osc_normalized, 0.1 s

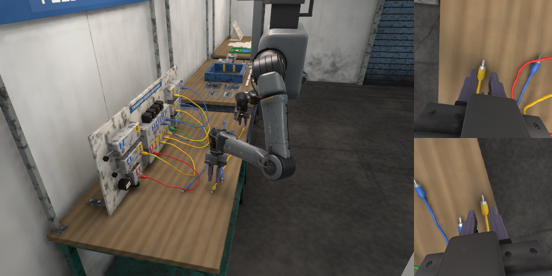R 175 -367 66, -4 -37 -93, -99 12 0, 26. L 245 239 63, 4 38 -93, 99 -10 0, 26. Base. Camera 32 1247 871, 20 -85 -49, -97 -22 -2

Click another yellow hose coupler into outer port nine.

[-0.003, -0.003, -0.006, 0.000, 0.000, 0.000, 0.44, 0.000, 0.000, -0.003, 0.000, 0.000, 0.000, 0.45, 0.000, 0.000, 0.000]
